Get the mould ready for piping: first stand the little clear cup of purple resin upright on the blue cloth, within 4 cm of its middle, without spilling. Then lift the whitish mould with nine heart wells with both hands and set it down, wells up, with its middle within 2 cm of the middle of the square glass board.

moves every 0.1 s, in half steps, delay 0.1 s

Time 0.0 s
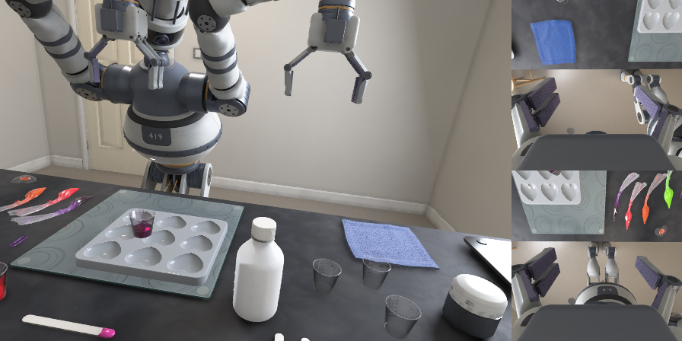C518 R434514413500600500401500512120e373473437 L534510402500600500401500512120e474472426

hold
L497500490
R498502501500500500496 L492502475500500500493
R496502500499500498500 L477506451500502500500
R493504499499500498495 L461510428500504500488
R489504501496500497500 L443516415e486528480
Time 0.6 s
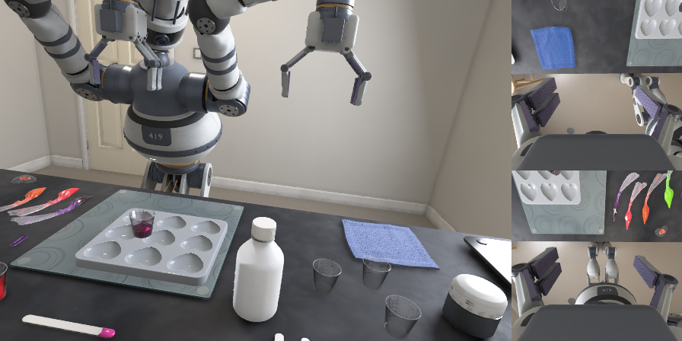C518 R433514413501600499401501512113e372473437 L531511395500600500401500512120e474473425

R487506502496500497493 L431520416498504501485e477532480
R485506501496500497500 L419526424498504501500
R483510502497498495492 L410530433498504501495
R479512502495498496500 L404534443e453516504
R476512501495500496500 L400536452498504501500e450508512
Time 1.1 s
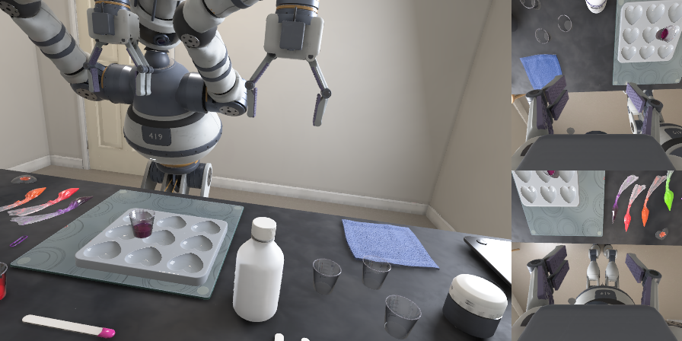C518 R430516413504600496401504511095e366473437 L512517376501600501401500516097e468480421

R481508503495500496500 L424526469e466494517
L461512486e490474521
Le512462523
Le521458523
Le523462524
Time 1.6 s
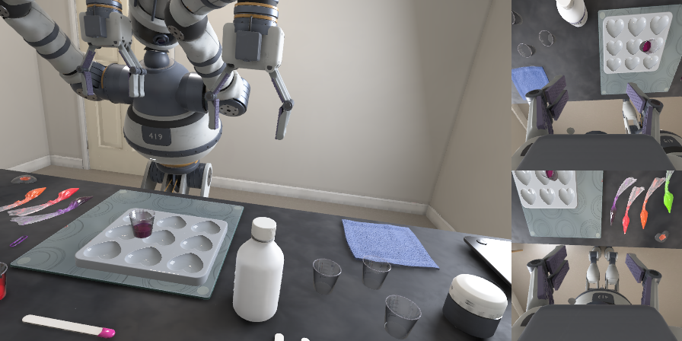C518 R427517414506600494401507511095e360474438 L500521371500600500401500517097e462477425

Le528460524
R496502500500500500491 L485506497500502500494e516474519
R487506500496500497500 L448520486e490492512
R478510500495500494484 L412536477500502500489
R476510501495500494500 L394544477500504500500
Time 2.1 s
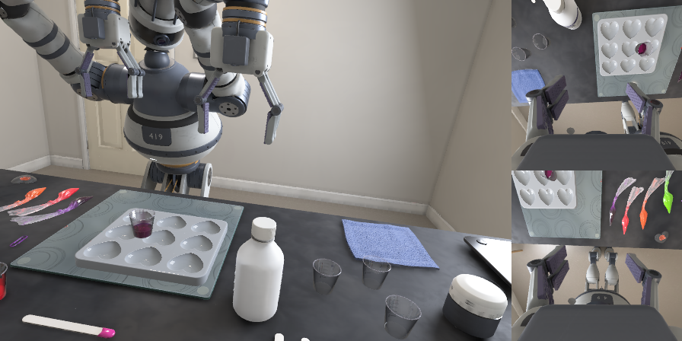C518 R425518414507599492401508510095e359474438 L493524369500600500402500518092e466470430

R479510504495500496480 L397550483498504501495
R484510504496498497500 L402554487498504501500
R486508503496498497497 L403560491499504503495e466514508
R488506499498500496500 L412564495e483504506
R493504499 L429564498e493500504
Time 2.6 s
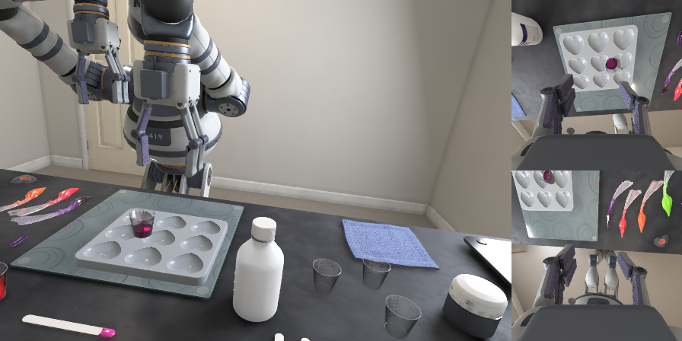C518 R420521414511599488401512509071e351476440 L467538365500600500402500521076e454476431

R496502500 L455554500e496502500
R496502500500500500500 L478538500e499502498
R498500501 L494518501e502500499
L500504500500500500497
hold
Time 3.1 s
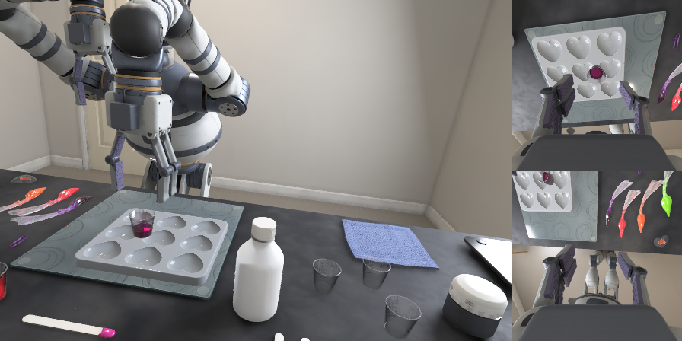C518 R419521414512599488401513509071e348477440 L459548365500600500402500521076e452476431

hold
hold
hold
hold
L500510500
L499522498500500500492e504502495
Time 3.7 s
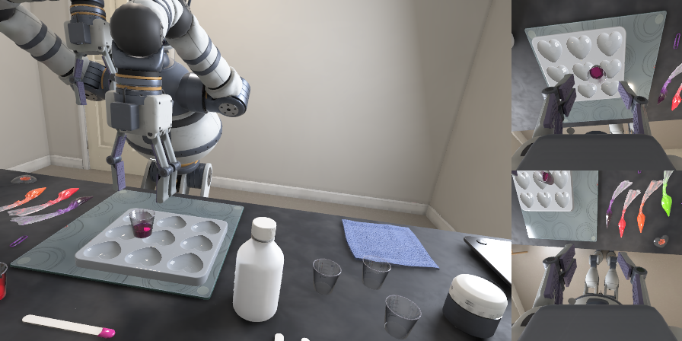C518 R419521414512599488401513509071e349477440 L459548365500600500402500521073e453477431

L499538498e510502493
L502546499500500500495e515502490
L500548500e515504490
L500540500e515502490
L500528500e514500493
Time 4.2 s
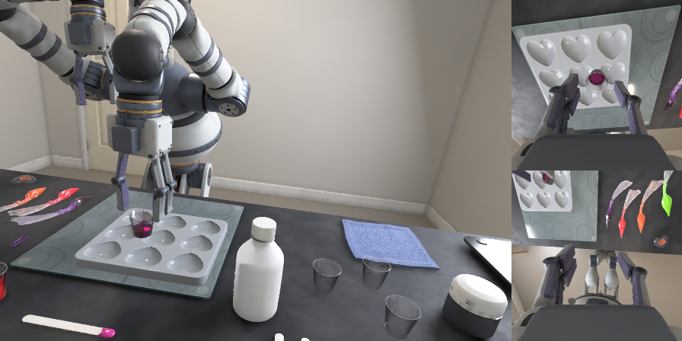C518 R419521414512599488401513509071e349477440 L459557365500600501402500521060e455478428

L500518500e511500495
L498510501e505500497
L500502500
hold
L500500500500500500475
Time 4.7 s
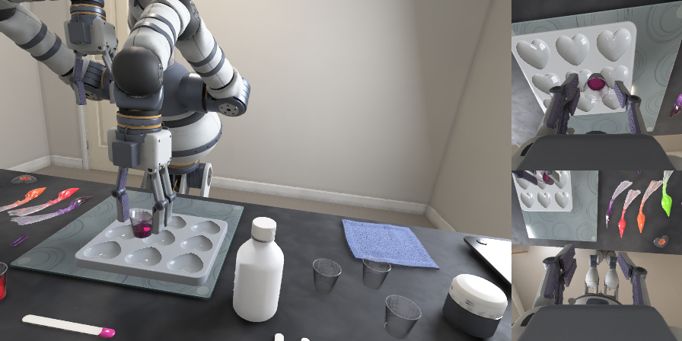C518 R419521414512599488401513509071e349477440 L459562365500600500402500521060e457478427

hold
hold
hold
hold
hold
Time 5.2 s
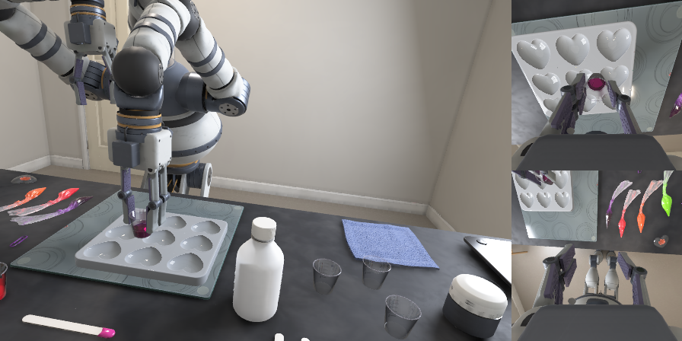C518 R419521414512599488401513509071e349477440 L459562365500600500402500521037e457478427

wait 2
L507486501e511490504
L519472502e524478508
L548462507e537468510
L578460512500500500500
L598466515
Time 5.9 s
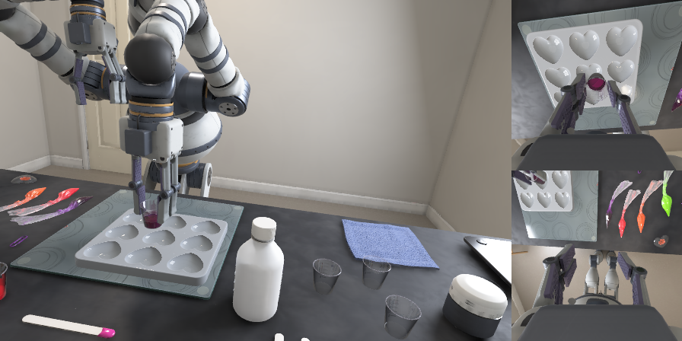C518 R419521414512599488401513509071e349477440 L465556366500600500402500521037e461474428

L607474517e550472510
L610482518e550480506
L613486519e554484504
L613490519
L615492518
